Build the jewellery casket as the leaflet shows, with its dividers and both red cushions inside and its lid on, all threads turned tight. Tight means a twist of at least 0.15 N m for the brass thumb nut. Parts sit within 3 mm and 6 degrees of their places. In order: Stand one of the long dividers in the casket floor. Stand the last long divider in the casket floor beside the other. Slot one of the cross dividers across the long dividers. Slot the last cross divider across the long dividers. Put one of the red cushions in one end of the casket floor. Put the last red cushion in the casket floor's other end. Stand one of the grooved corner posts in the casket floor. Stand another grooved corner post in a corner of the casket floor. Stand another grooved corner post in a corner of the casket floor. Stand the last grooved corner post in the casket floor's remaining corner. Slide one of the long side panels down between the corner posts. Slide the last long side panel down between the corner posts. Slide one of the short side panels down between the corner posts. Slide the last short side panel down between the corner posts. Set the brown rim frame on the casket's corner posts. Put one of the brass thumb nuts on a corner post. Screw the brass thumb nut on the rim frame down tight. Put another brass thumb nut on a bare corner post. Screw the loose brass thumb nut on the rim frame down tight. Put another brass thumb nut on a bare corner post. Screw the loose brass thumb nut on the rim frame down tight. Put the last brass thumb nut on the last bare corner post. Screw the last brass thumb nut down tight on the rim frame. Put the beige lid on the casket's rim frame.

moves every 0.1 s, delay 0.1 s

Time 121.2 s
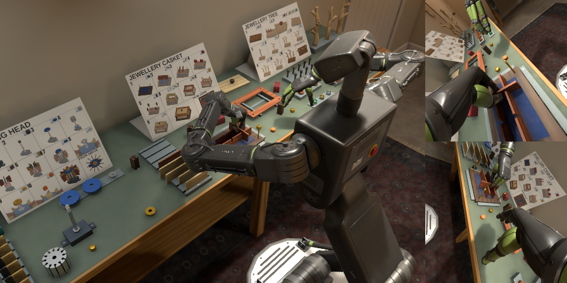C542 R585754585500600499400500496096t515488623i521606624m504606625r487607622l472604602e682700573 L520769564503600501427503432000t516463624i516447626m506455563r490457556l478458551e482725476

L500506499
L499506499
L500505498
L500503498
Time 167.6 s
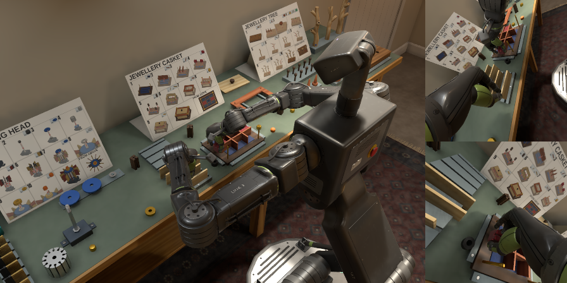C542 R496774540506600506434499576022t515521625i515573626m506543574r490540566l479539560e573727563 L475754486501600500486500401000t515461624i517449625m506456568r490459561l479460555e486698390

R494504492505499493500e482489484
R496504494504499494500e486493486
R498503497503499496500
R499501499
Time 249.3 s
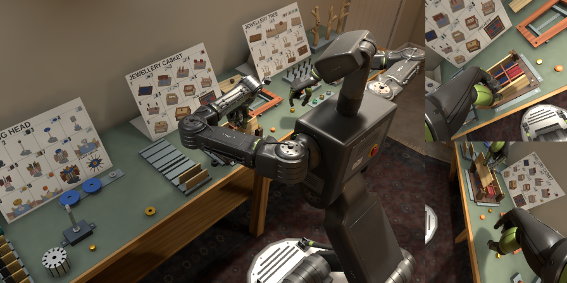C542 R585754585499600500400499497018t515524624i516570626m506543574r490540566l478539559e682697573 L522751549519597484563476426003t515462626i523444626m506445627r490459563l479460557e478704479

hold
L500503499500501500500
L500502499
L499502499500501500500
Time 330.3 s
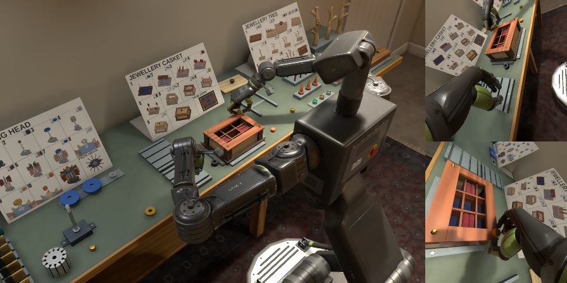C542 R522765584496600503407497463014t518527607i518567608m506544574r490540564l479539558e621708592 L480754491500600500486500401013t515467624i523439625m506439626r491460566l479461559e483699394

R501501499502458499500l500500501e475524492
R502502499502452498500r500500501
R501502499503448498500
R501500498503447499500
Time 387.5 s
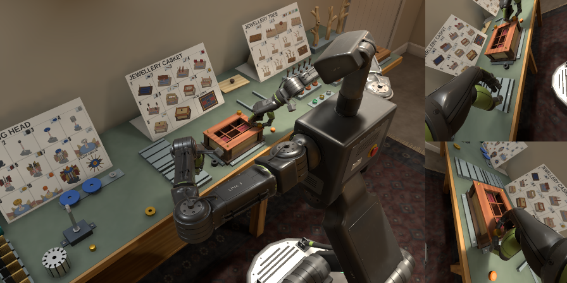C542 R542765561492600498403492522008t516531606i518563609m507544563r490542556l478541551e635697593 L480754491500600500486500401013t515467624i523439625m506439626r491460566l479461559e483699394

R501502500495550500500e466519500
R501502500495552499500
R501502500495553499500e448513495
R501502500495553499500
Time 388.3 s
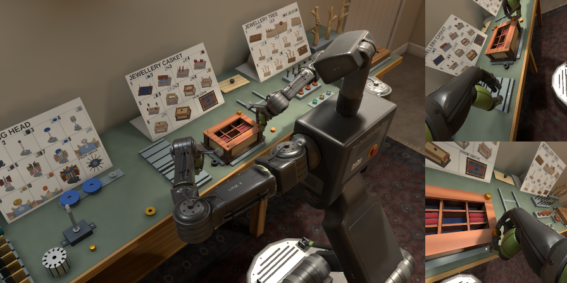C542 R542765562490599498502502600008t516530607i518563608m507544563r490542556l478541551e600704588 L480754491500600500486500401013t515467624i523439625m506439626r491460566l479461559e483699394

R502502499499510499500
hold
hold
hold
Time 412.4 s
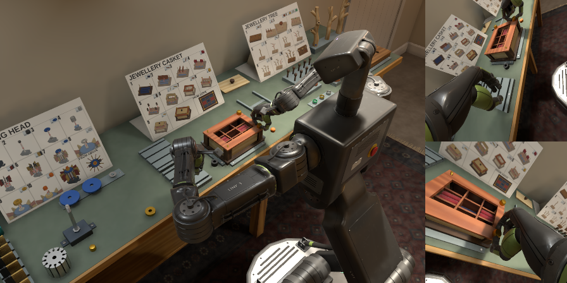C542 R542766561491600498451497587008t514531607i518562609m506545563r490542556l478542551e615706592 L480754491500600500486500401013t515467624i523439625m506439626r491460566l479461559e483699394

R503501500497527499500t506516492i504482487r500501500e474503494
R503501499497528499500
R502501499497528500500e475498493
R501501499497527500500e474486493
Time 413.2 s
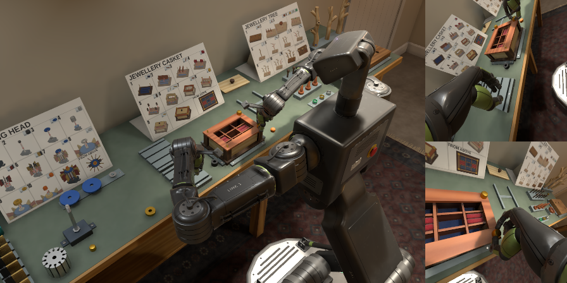C542 R543766562491600498493501600008t517530607i519561608m506545563r490543556l478542551e604707589 L480754491500600500486500401013t515467624i523439625m506439626r491460566l479461559e483699394

hold
hold
Rt502510496i501489494
R501501500500497501500t500502499i500498499
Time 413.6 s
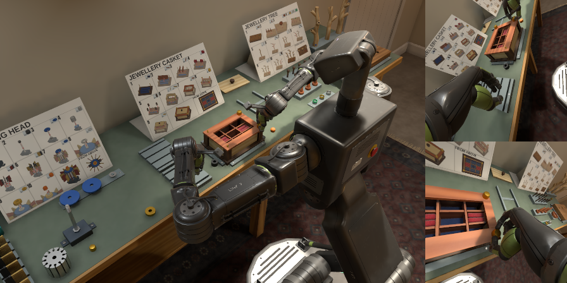C542 R543766562491600498493501600008t517530607i519562608m506545563r490543556l478542551e604707589 L480754491500600500486500401013t515467624i523439625m506439626r491460566l479461559e483699394

R501501500501487501500t500498500i500502500
R501501500502475501500t500496501i500504500
R501500500504462501500t500495501i500503500e530484508
R501500500505453501500t500497500
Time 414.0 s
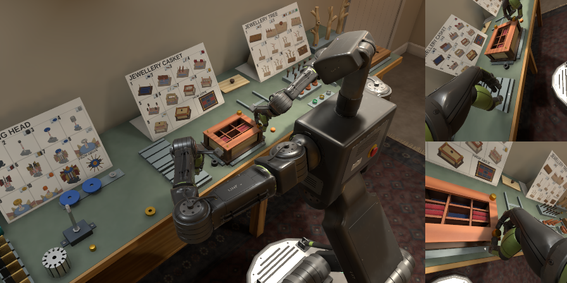C542 R542766561491600498459498591013t517527608i518565608m506545563r490543556l478542551e612704592 L480754491500600500486500401013t515467624i523439625m506439626r491460566l479461559e483699394

R501500500505449501500t500500499i500502500m500499504r500499502l501498502e548482507
R502500500505448502500i499501500m500498507r500498506l500499503
R501500500505448502500m500499508r500499505l501498505e543480501 Le500500500
R501500500505449502500m500500506r500499503l500499504
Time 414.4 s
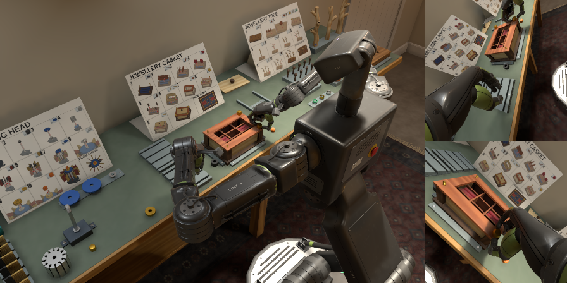C542 R542766561492600498408493537013t517526607i518567608m506543569r490541561l478541554e631697594 L480754491500600500486500401013t515467624i523439625m506439626r491460566l479461559e483699394

R501499500504457502500m500501504r500500502
R500499500502468502500m500500503r500500502l500500502e500470497
R500500500501483502500m500500502r500500502
Rr500500502l500500502
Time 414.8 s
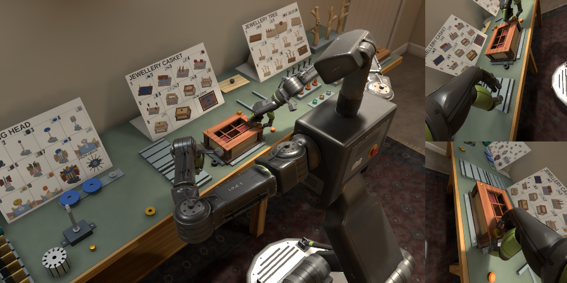C542 R542766561490600498401490490013t517527607i517567608m506543574r490541563l478540558e633687593 L480754491500600500486500401013t515467624i523439625m506439626r491460566l479461559e483699394

Rr500500502
hold
Rr500499501l501499501
Rr500499501
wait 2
Rt501505500i501495500
R501502499500503500500
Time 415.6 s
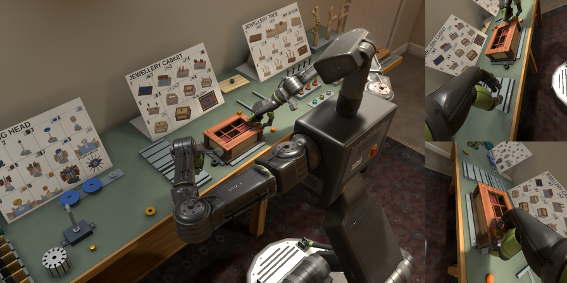C542 R542766561490599498401490490013t517527607i517566608m506543574r490540566l479539560e634687593 L480754491500600500486500401013t515467624i523439625m506439626r491460566l479461559e483699394

R502502499498512499500i500495500
R502502500497522499500t500501499i500497499
R502502500498527499500t500507496i501491495m500500498r500501498l500501498
R501502501498528500500t501513493i503486492m500500497r500500497l500500497e491514501
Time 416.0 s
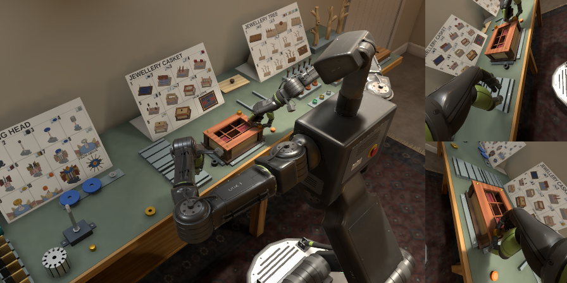C542 R542766561491600498402492517007t517531606i518563608m506543574r490540566l479539559e634695593 L480754491500600500486500401013t515467624i523439625m506439626r491460566l479461559e483699394

R501501501497527500500t502515492i503485491m500500497l501500497
R501501501497527500500t504517492i503483491m500500497r500500497l501500497
R502501502498528499500m500500497r500500497
R501501500501493500500m500500497r500500497l500500498e505494501
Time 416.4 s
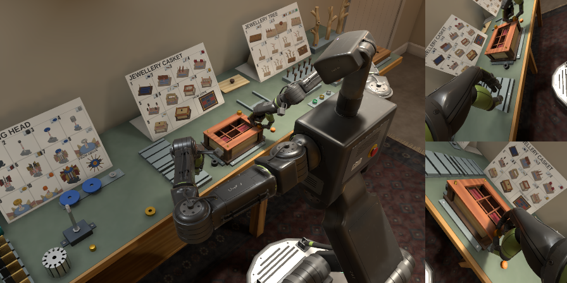C542 R542766561490600498414493550007t514531606i520562608m506543570r490540562l479539556e627700593 L480754491500600500486500401013t515467624i523439625m506439626r491460566l479461559e483699394

Rm500500497r500500497l500500498
hold
Rm500500497r500501497l500501498
hold
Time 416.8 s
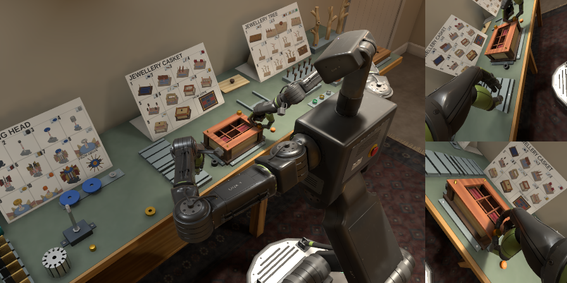C542 R542766561491600498409492540007t516531607i521562608m507543567r491540559l479539554e631697594 L480754491500600500486500401013t515467624i523439625m506439626r491460566l479461559e483699394

R501502499499501500500
R501502499499503500500t504516491m500501498r499501499l500501499
R501502499499506500500
R501502499499510500500
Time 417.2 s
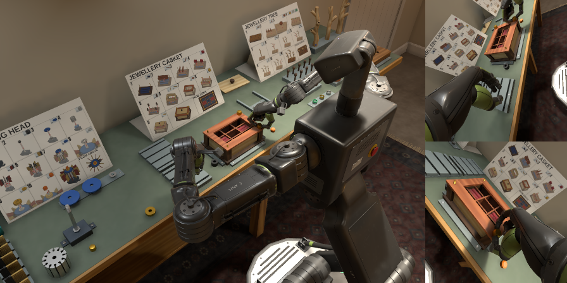C542 R542766561491600497410493543007t516531607i521562608m507544564r490541557l479541552e630698594 L480754491500600500486500401013t515467624i523439625m506439626r491460566l479461559e483699394

R501502499499513500500t506516491m500501499r500501499l500501499
R501502500499513500500
R501502500499513500500
R502502500498514500500
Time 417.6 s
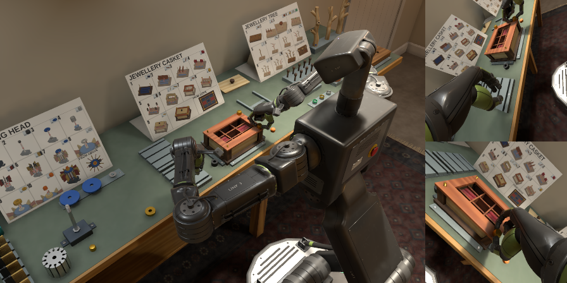C542 R542766561490599498420494560007t514531607i522562608m506545563r490542556l478542551e626701593 L480754491500600500486500401013t515467624i523439625m506439626r491460566l479461559e483699394

R502502500498513499500
R502502501499510499500e490498500
R502502501500506500500t505517492i500483490r500501500
R502502501500505500500
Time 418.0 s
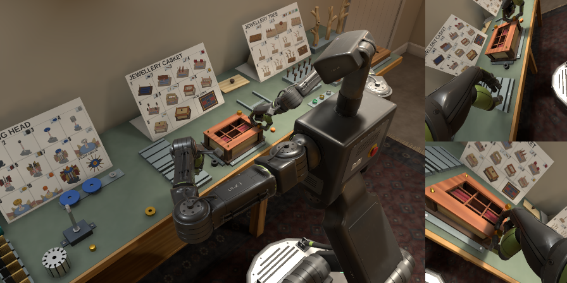C542 R542766560490599497429495570005t518532606i521560608m506545563r490542556l478542551e622701593 L480754491500600500486500401013t515467624i523439625m506439626r491460566l479461559e483699394

R503502501499505500500
R503502502499505500500
R503502502500506500500
R504502502499509499500
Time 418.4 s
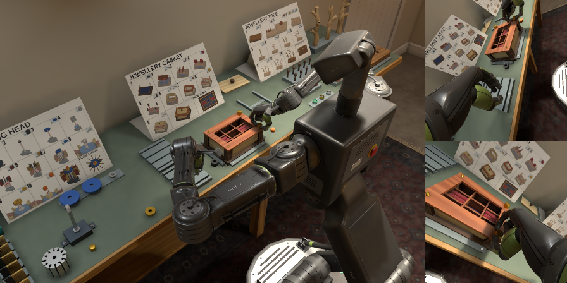C542 R542765560490599497434496575002t519535606i520559608m506545563r490543556l478542551e619702593 L480754491500600500486500401013t515467624i523439625m506439626r491460566l479461559e483699394

R505502501499512499500t498512493i502484490
R507502500499514499500t496505499i502485491
R507502500499513500500t496505498
R507502500498511499500t497507497i503484490
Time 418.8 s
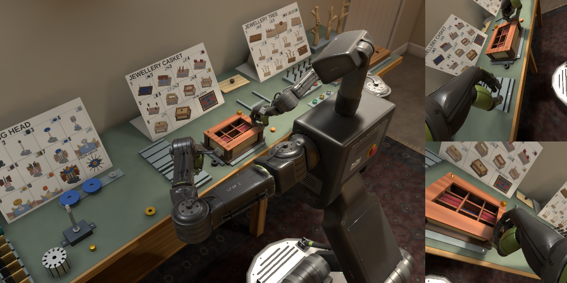C542 R541765561490599498450497586000t522545602i519556608m506545563r490543556l478542551e614704592 L480754491500600500486500401013t515467624i523439625m506439626r491460566l479461559e483699394

R507503500499508499500t498508496i503483489e494498500
Ri503482489
hold
Rt498509495
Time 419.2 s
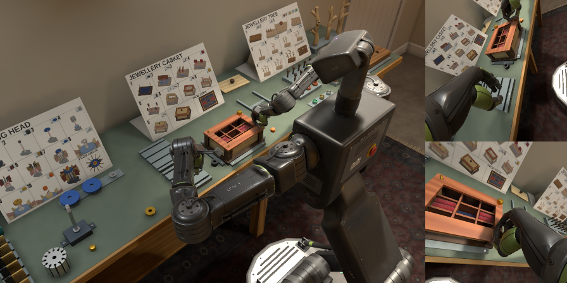C542 R541765561490599498456497590000t522545602i519556609m506545563r490543556l478542551e612704592 L480754491500600500486500401013t515467624i523439625m506439626r491460566l479461559e483698394

R508504500i503482488
R502501500500500500500
hold
R503501500t499510494
Rt499511493i503482488
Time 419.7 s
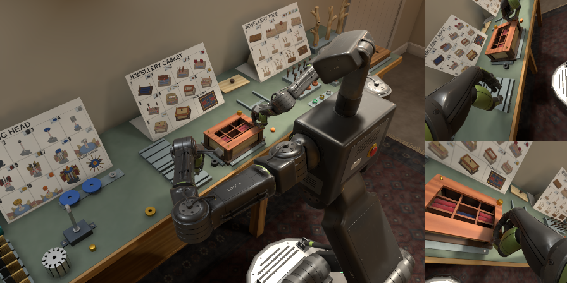C542 R540765561490599498456497590000t521544603i519554609m506545563r490543556l478542551e612704591 L480754491500600500486500401013t515467624i523439625m506439626r491460566l479461559e483698394

R501501500
hold
hold
Ri503484488
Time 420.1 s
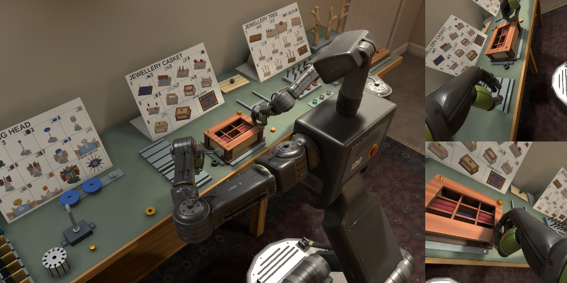C542 R540765561490599498456498590000t521543605i519552608m506545563r490543556l478542551e611704591 L480754491500600500486500401013t515467624i523439625m506439626r491460566l479461559e483698394

R501501500
Rt499512491i503485488
hold
Rt500511491i504486489
hold
Rt500507493i503491492m500500501r500500501l500500501
Rt498495499i500504498m500501504r500500503l501498504
Rt497484502i498517501m500499509r500499505l501498506
Rt497479503i498520502m500498509r500498505l501498506
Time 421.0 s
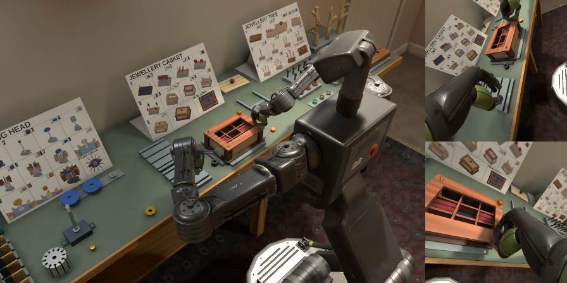C542 R540765561490599498456498590000t519538603i519557606m507545567r490543559l479540554e611704591 L480754491500600500486500401013t515467624i523439625m506439626r491460566l479461559e483698394

Rt498484503i498516503l500499504
Rt499493501i499506501m500500504r500500502l500499503
Rt500499500i500501500r500500502l500500502
Rt500501500i500499499
Ri500498499r500500502
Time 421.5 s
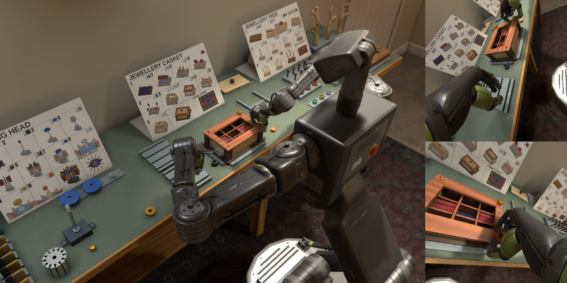C542 R540765561490599498456498590019t517523606i517570608m507544575r490541565l478539560e611704591 L480754491500600500486500401013t515467624i523439625m506439626r491460566l479461559e483698394

Rr500500502
Rt500501500
Rt500501500i500499500r500499501
Rt500501500
hold
Rt500501500i500499500
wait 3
R506503500
R509505499500497500500t500502500i501497499m500500499r500500499l500500499
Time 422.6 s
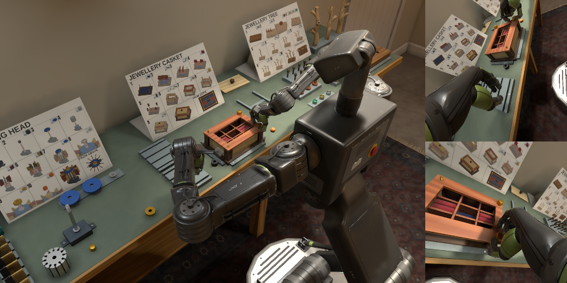C542 R540765561490599498456498590016t517525606i517569608m507544575r490540566l479539560e612704591 L480754491500600500486500401013t515467624i523439625m506439626r491460566l479461559e483698394

R508504499501487500500i500498500r499500500l501500500
R504502500502475500500t500503499i500497499l500500499
R501501501504463501500t500499500i500500501r500500501l500500501e536485505
R501500500505454502500t500502499i500497499r500500499l500500499
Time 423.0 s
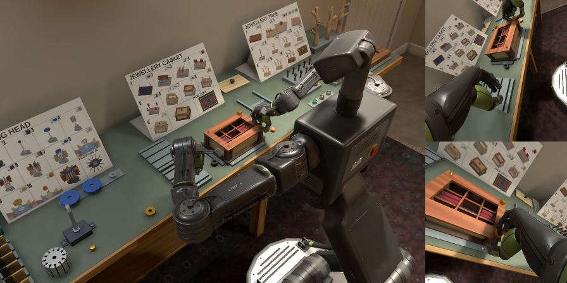C542 R542766561491600497428495569013t517527606i517566607m507544574r490540566l478539559e622701593 L480754491500600500486500401013t515467624i523439625m506439626r491460566l479461559e483698394

R501500499505449502500t500500501i500501501m500500501r501500500l501500500
R501500499505450502500e530475499
R501499500504458502500r500500501l500500501
R500499500502469502500
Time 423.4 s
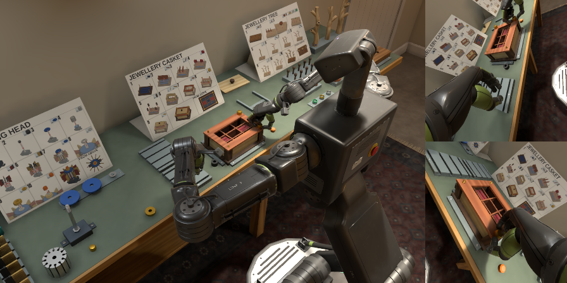C542 R542766560491600498401491512013t517528606i517567608m507544574r491540566l479539559e634692593 L480754491500600500486500401013t515467624i523439625m506439626r491460566l479461559e483698394

R500500500501483501500
hold
R501501500500499500500
R501500500
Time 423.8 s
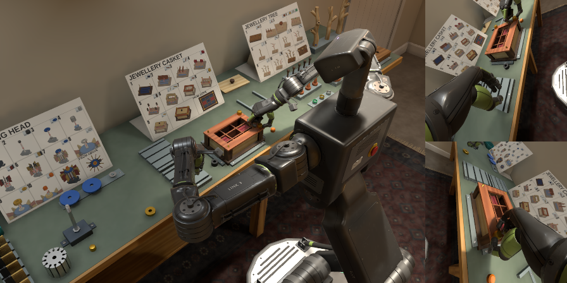C542 R542766560491600497401491490013t517527607i517567608m507544575r490540566l478539560e633688593 L480754491500600500486500401013t515467624i523439625m506439626r491460566l479461559e483698394

hold
hold
hold
R502501501
R503500503
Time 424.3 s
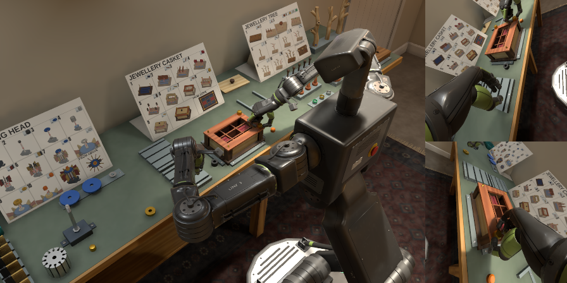C542 R543766561491600497401491490013t517527607i517567608m507544575r490540566l478539560e634687593 L480754491500600500486500401013t515467624i523439625m506439626r491460566l479461559e483698394

R503500503
hold
hold
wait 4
R501502499500501500500t500505500i500495500
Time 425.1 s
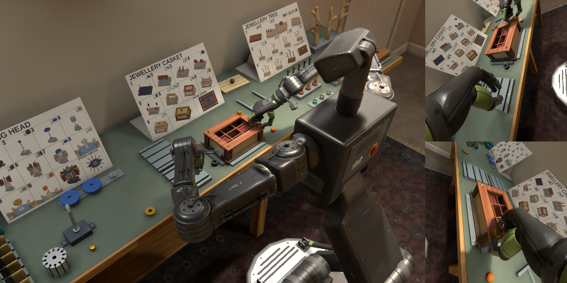C542 R543766561491600497401491490013t517527607i517567608m507544575r490540566l478539560e634687593 L480754491500600500486500401013t515467624i523439625m506439626r491460566l479461559e483698394

R502502498500503500500
R502502499499512500500i500495500
R502502500498522499500t500498500i500499499
R502502500497526499500t501504497i501493496m500500498r500500498l501500498
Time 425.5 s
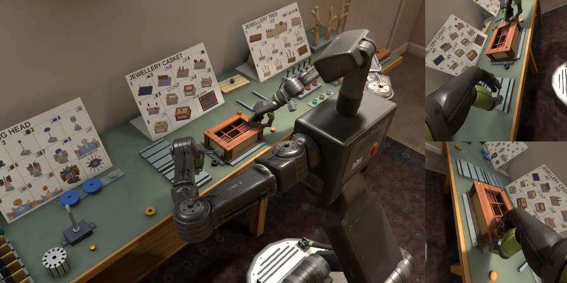C542 R543766561491600497401491508009t517531607i517564609m507544575r490540566l478539560e635693593 L480754491500600500486500401013t515467624i523439625m506439626r491460566l479461559e483698394

R501501500497527500500t502511494i503487493m500500497r500500497
R501501501497527500500t502515492i503483491m500500497l501500497e489510501
R502501501498527500500m500500497r500500497
R502501502498528499500t504516493i503483491m500500497r500500497l501500497
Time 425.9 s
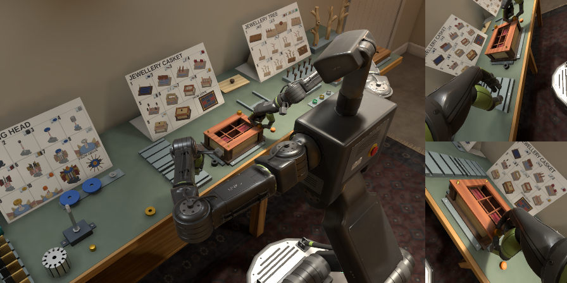C542 R543766561490599497411493546008t514531606i518563608m507544571r490540563l479539557e631699593 L480754491500600500486500401013t515467624i523439625m506439626r491460566l479461559e483698394

R502501500500491500500m500500497r500500497e506493500
Rt506516492m500500497r500500497l500500498
Rm500500497r500500497l500500498
hold
